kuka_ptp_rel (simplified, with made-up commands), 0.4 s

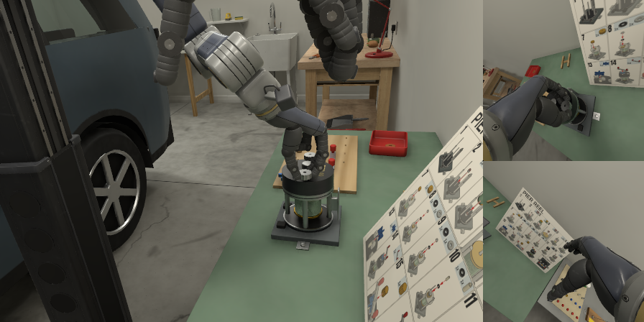R joints 93 49 -53 121 60 -100 1, 369 -394 1248, 0 0 -100, 100 0 0, 96, tips 15 -12 123, 21 106 124, 4 106 125, -13 107 122, -28 104 102. L joints -15 33 -61 73 -8 -96 97, 432 -60 995, 0 0 -100, -88 -48 0, 16, tips 15 -30 124, 24 -61 125, 6 -62 125, -10 -40 63, -21 -39 57. Torso joints 818. Base. Camera 387 -644 1288, -11 90 -42, 99 8 -8

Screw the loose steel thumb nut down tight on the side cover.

R: PTP_REL {A1 0.02, A2 0.07, A3 0.10, A4 -0.23, A5 0.12, A6 0.04, A7 -0.17}
L: PTP_REL {A1 27.93, A2 -4.96, A3 -16.61, A4 13.06, A5 8.89, A6 27.50, A7 -46.53}
L: GRIP(1.4)
L: SET_ring({ring_x 0.1, ring_y 0.1, ring_z -2.6})
L: SET_little({little_x -0.2, little_y -0.1, little_z -2.7})
